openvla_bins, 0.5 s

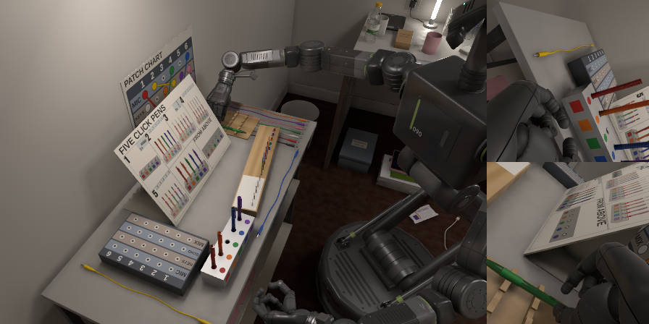R -87 -165 1408, -9 84 54, -37 47 -80, 5, tips 15 33 124, 16 61 125, 6 44 74, -10 40 66, -21 39 59. L 55 308 905, -36 -63 68, 87 -50 0, 4, tips 17 -33 107, 18 -61 108, 6 -43 75, -10 -40 66, -21 -39 60. Base. Camera 1695, 0 -71 -70

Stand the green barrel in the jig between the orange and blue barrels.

127 140 136 128 128 128 12 128 128 128 128 128 128 128 128 128 128 128 128 128 128 128 128 128 128 128 128 128 11 128 128 128 128 128 128 128 128 128 128 128 128 128 128 128 128 128 128
